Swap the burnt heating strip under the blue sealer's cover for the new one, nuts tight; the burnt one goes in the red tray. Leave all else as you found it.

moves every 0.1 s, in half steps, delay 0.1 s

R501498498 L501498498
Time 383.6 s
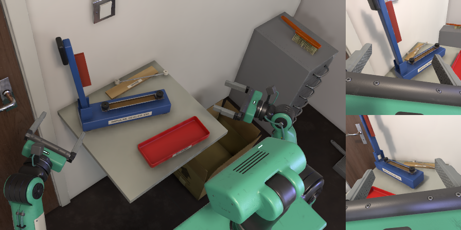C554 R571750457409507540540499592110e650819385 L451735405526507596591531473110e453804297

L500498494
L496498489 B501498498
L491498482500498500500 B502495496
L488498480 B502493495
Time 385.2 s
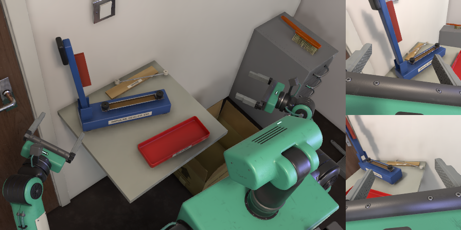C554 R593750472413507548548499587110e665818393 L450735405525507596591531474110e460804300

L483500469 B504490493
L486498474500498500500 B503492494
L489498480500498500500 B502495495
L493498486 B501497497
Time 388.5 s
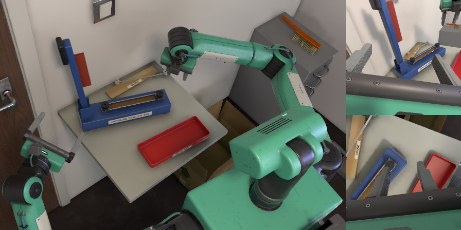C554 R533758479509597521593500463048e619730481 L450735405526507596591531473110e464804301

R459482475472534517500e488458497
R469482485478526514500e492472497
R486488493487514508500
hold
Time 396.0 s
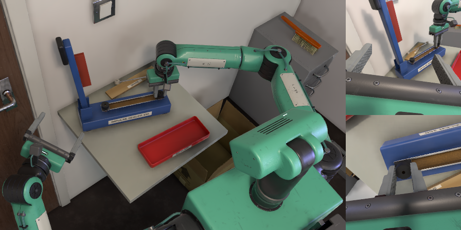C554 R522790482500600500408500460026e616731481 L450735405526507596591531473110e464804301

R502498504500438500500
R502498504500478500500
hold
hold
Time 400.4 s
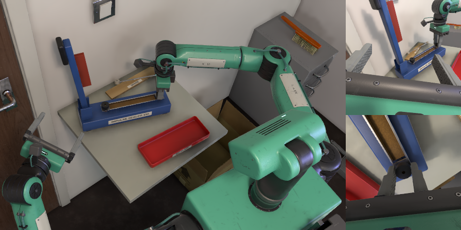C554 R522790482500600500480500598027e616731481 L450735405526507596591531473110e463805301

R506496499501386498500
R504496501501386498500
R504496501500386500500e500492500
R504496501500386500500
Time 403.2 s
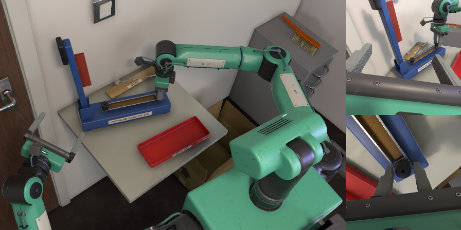C554 R522790482500600500514500599036e616731481 L450735405526507596591531473110e463805301

R503498499502614501500
R503498499502614501500
R503498499500614500500
R501498498499614502500
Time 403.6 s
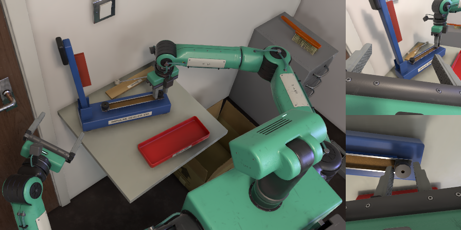C554 R523789482500600501585500552036e616731481 L450735405526507596591531473110e463805301

R501500498501614503500
R503500499500614500500
R503498499500614500500
R503498499500606500500
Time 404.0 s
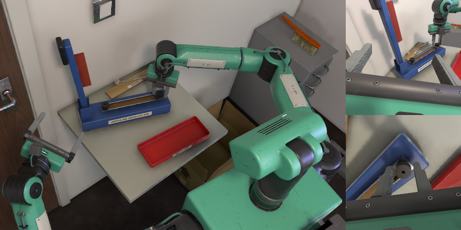C554 R522789482500600500595500468036e616733481 L450735405526507596591531473110e463805301

R503498499500566500500
hold
hold
hold
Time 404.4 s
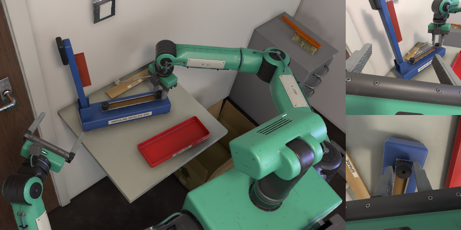C554 R523789482500600500566500425036e616734481 L450735405526507596591531473110e463805301

R501498498500494500484
R501500498500482500500
R503500499500444500500
R503500499500404500500e500494500
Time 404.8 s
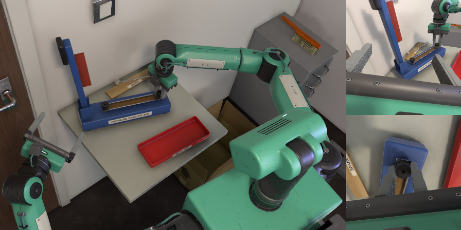C554 R522789482501600500571500430026e616734481 L450735405526507596591531473110e463805301

R503500499500388500500
R503500499500386500500
R504500498500386500490
R504500498500386500500
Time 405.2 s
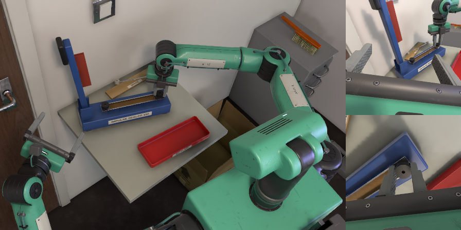C554 R522789482500600500600500502026e616732481 L450736405526507596591531473110e463804301

R504498498500386500500
R504498498499386497500
R504498498501386498500
R504498498501386498500
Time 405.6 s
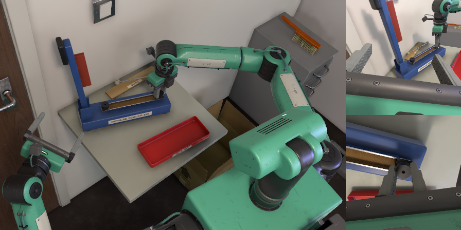C554 R522789482500600500562500578025e616732481 L450736405526507596591531473110e463804301

R504498498501386498500
R504498498501386498500e496494499
R504498498501386498500
R506498499501386498500
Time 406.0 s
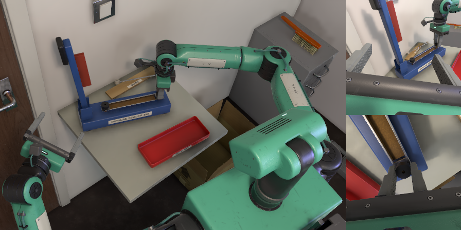C554 R522789482499600500480500598025e616731481 L450735405526507596591531473110e463804301

R506498499501386498500
R506498499501386498500
R504498498501386498500
R504498498503386499500
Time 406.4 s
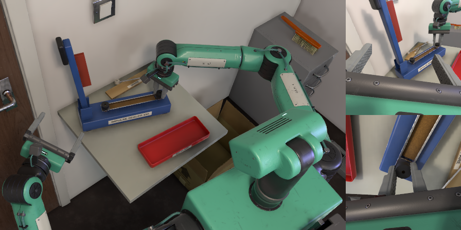C554 R522789482499600499412500547025e616731481 L450736405526507596591531473110e464804301

R503498499503386499500
R503498499501384498500
R503498499501384498500e496492499
R503498499501396498510
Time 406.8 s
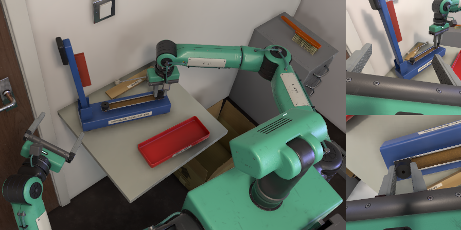C554 R522789482499600500408499462025e616731481 L450735405526507596591531473110e464804301

R503498499501442498500
R503498499503496499500
R503498499502552501500
R503498499500594500500
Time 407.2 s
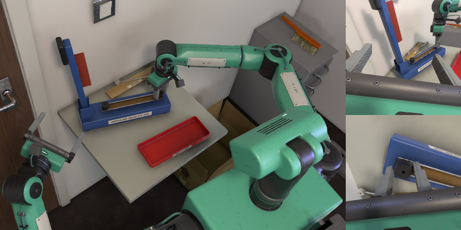C554 R522789482500600500433500426035e616729481 L450735405526507596591531473110e463804301

R503498499500612500500
R501500498500614500500
R501500498499614502500
R503498499501614503500
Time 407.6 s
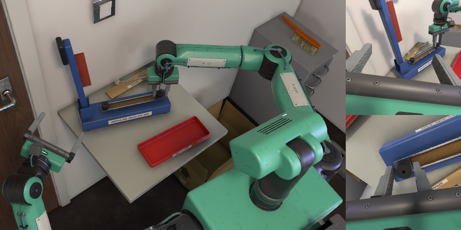C554 R523789482500600500400500495035e616730481 L450735405526507596591531473110e463804301

R503498499502614501500e500496500
R503498499500614500500
R500496500500614500500
R501498498500614500500
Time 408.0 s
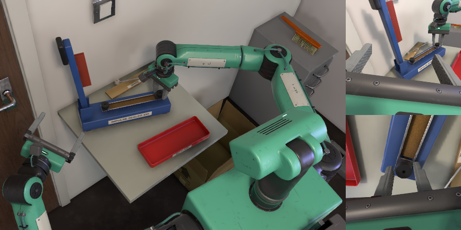C554 R523789482500600500433500574035e616730481 L450736405526507596591531473110e463805301

R503500499501614503500
R503500499501614503500
R503498499500614500500
R503498499500614500500
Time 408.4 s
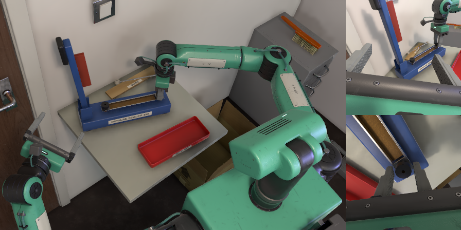C554 R522789482500600500514500599035e616731481 L450735405526507596591531473110e463805301

R503498499502614501500
R503498499502614501500
R503498499500614500500
R503498499499616502500e496500499
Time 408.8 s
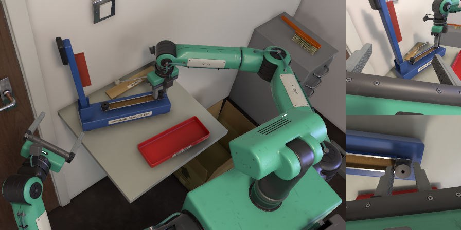C554 R522789482500600501585500553035e616732481 L450735405526507596591531473110e463805301

R501498498499614502500
R503498499500614500500
R503500499500614500500
R501498498502606501500
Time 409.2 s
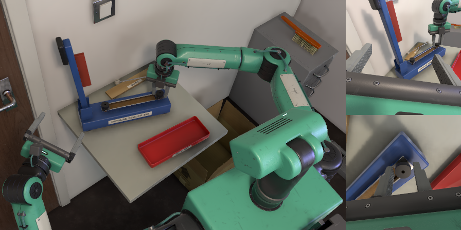C554 R523789482500600500595500467035e616733481 L450735405526507596591531473110e464804301

R501498498502564501500
R503498499500522500500
hold
hold
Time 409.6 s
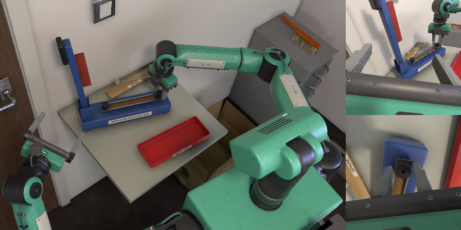C554 R523789482500600500566500425035e616733481 L450735405526507596591531473110e464804301

R501498498500492500485
R501498498500480500500
R503498499500444500500
R503498499500406500500
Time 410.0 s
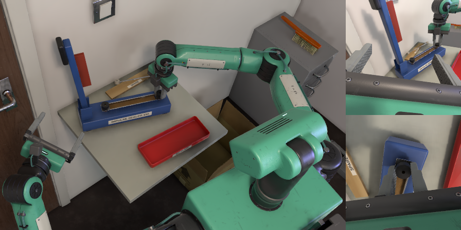C554 R522789482500600500572500430026e616733481 L450735405526507596591531473110e464804301

R503498499500390500500
R503498499500386500490
R503498499500386500500
R503498499500386500500e497488501
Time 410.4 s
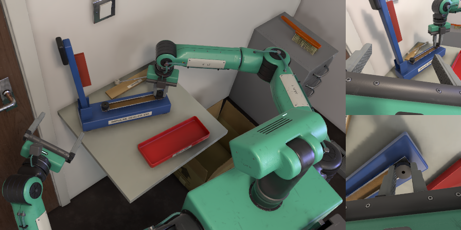C554 R522789482500600500600500502026e616733481 L450735405526507596591531473110e464804301

R504498498501386498500
R504498498501386498500
R504498498501386498500
R504498498501386498500
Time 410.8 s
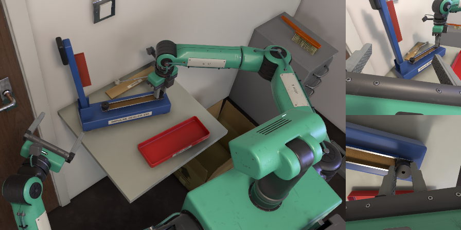C554 R522789482499600500562500578026e616731481 L450736405526507596591531473110e463805301

R504498498501386498500
R504498498501386498500
R504498498501386498500
R504498498502386497500
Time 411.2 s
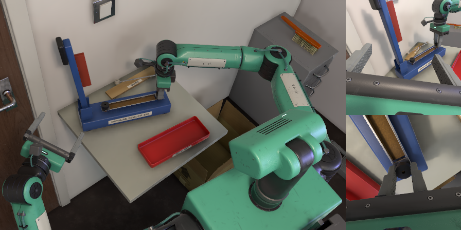C554 R522789482499600500480500598026e616731481 L450735405526507596591531473110e463805301

R503498499502384497500
R503498499501386498500
R503498499500386500500
R503496499500386500500
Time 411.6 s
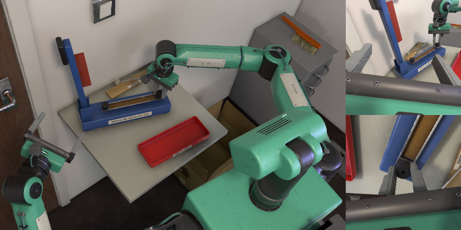C554 R522789482500600500412500547026e616731481 L450735405526507596591531473110e463805301

R503496499500386500500e500490500
R503494499500386500500
R503492499501386498500
R503492499500394500500
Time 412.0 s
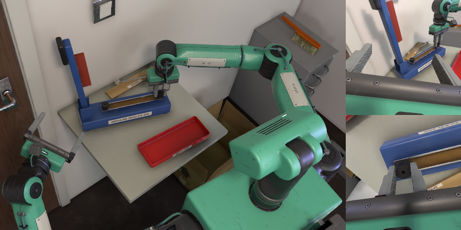C554 R522789482500600500408500462026e616729481 L450736405526507596591531473110e463805301

R503490499500434500500
hold
hold
hold
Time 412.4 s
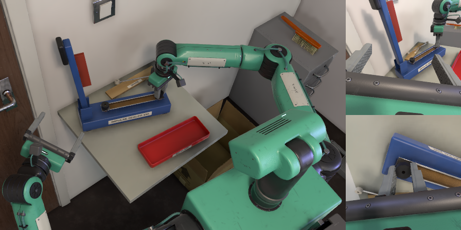C554 R522789482500600499438499421026e616730481 L450736405526507596591531473110e463805301

R501494498502506501510
R501496498502518501500
R501498498500556500500
R503502499500594500500
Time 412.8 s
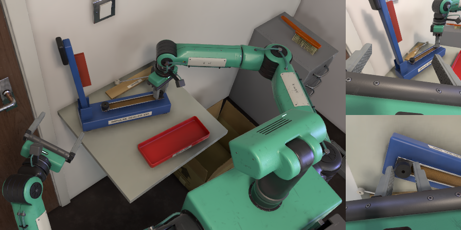C554 R522789482499600500433500426036e616729481 L450735405526507596591531473110e463805301

R503502499500610500500
R504500498500614500500
R504500498500614500500
R503500499499614502500
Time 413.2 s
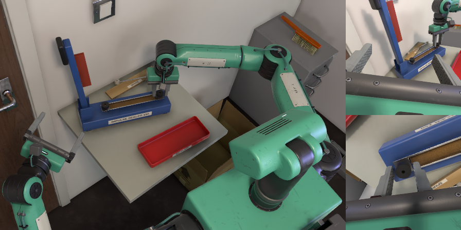C554 R522789482500600500400500495036e616730481 L450736405526507596591531473110e463805301

R503500499499614502500e500496500
R503498499500614500500
R501496498500614500500
R501498498502616501500
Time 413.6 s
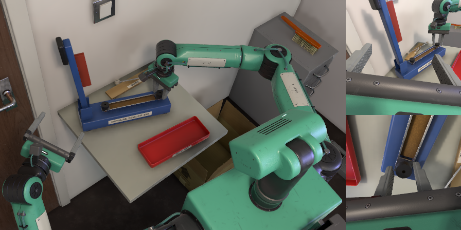C554 R523789482500600500432500574036e616730481 L450735405526507596591531473110e463805301

R503500499502614501500
R503500499499614502500
R503498499499614502500
R503498499502614501500
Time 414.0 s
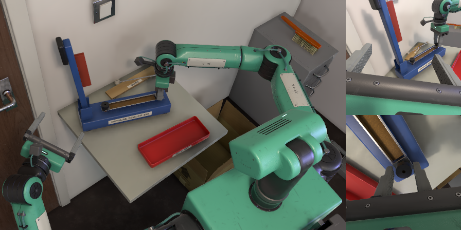C554 R522789482500600500514500599036e616731481 L450735405526507596591531473110e463805301

R502498501502614501500
R502498501500614500500
R503498499500614500500
R501498498500614500500
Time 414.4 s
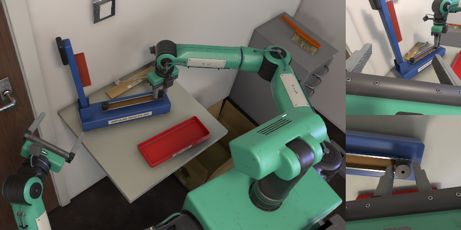C554 R522789482500600500585500552036e616732481 L450735405526507596591531473110e463805301

R503498499499614502500
R503498499502614501500
R503498499500614500500
R501498498499604502484
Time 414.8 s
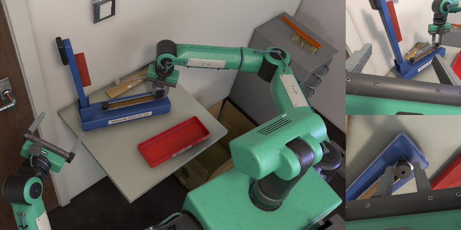C554 R523789483500600500595500468036e616733481 L450735405526507596591531473110e463805301

R501498498500560500500e496494499
R503498499500504500500
R503498499500448500500
R503498499500406500500
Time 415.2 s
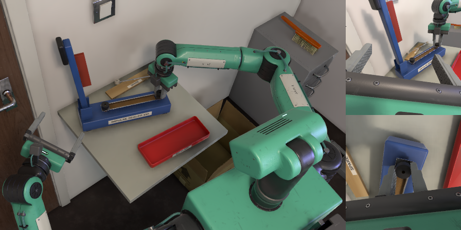C554 R522789482500600500571500430026e616732481 L450735405526507596591531473110e463804301

R503498499500388500490
R503498499500386500500
R503498499500386500500
R504498498501386498500
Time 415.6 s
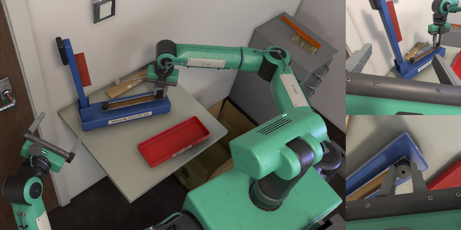C554 R522789482500600500600500502026e616732481 L450736405526507596591531473110e463804301

R504498498501386498500
R504498498500386500500
R504498498501386498500
R504498498501386498500
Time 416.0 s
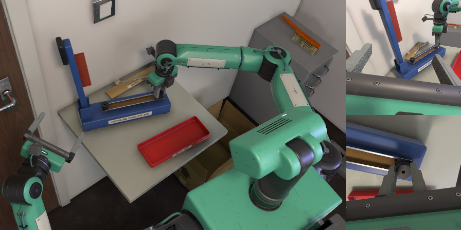C554 R522789482499600500563500578026e616732481 L450736405526507596591531473110e463804301

R504498498501384498500
R504498498501386498500e496494499
R504498498501386498500
R504498498501386498500
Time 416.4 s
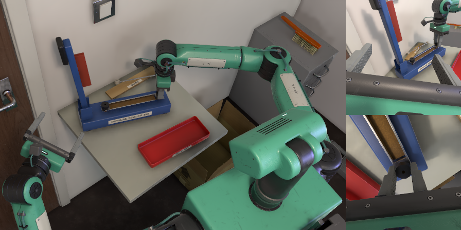C554 R522789482499600500480500598026e616731481 L450735405526507596591531473110e463804301

R504498498501386498500
R504498498501386498500
R504498498501386498500
R504498498501386498500
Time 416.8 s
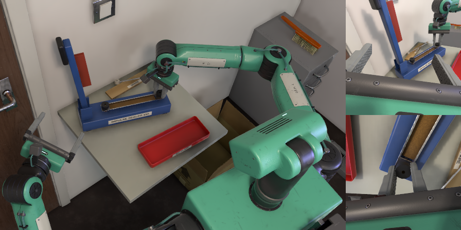C554 R522789482500600500412500547026e616731481 L450736405526507596591531473110e464804301

R504496498501386498500
R504494498500384500500
R504492498500386500500e493490500
R504492498501394498500
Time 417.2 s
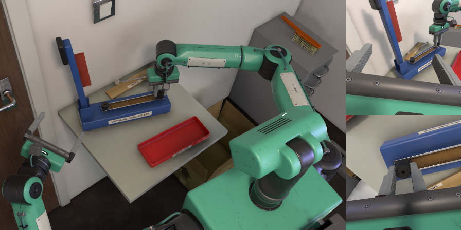C554 R522789482500600500408500462026e616730481 L450736405526507596591531473110e464804301

R502492497500434500500
R502492497500478500500
hold
hold
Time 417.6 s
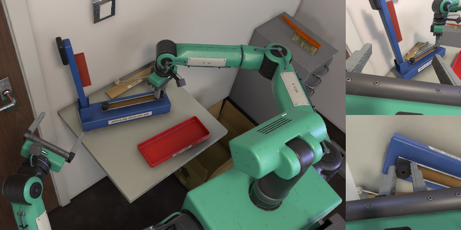C554 R522789482500600500438500421026e616729481 L450735405526507596591531473110e463804301

R504494498500506500510
R503496499500520500500
R503498499500558500500
R501500498500596500500
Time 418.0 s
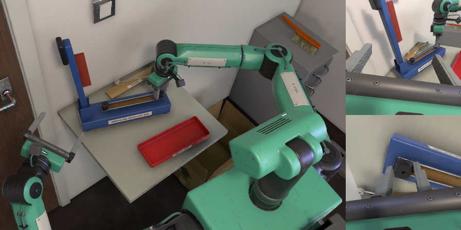C554 R523789482500600500433500425036e616729481 L450735405526507596591531473110e463804301

R501500498500610500500
R503500499500614500500
R503498499500614500500
R503498499502614501500
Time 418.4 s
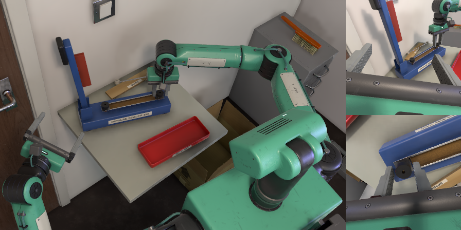C554 R522789482500600500400500496036e616730481 L450736405526507596591531473110e463804301

R503498499502614501500
R503498499499614502500e500498500
R502498501499614502500
R500498500502614501500
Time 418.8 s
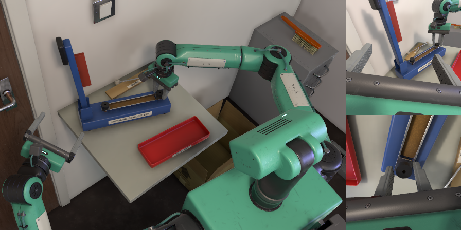C554 R523789482500600500433500574036e616730481 L450736405526507596591531473110e463804301

R501500498502614501500
R503498499499614502500
R503498499499614502500
R503498499500614500500
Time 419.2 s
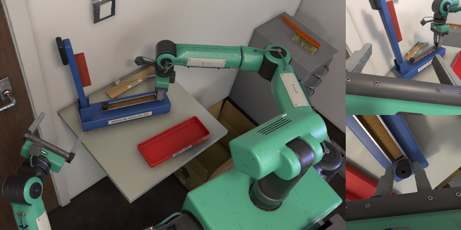C554 R522789482500600500514500599036e616731481 L450735405526507596591531473110e463804301

R501498498500614500500
R501498498502614501500
R503498499502614501500
R504498501500614500500e496500499
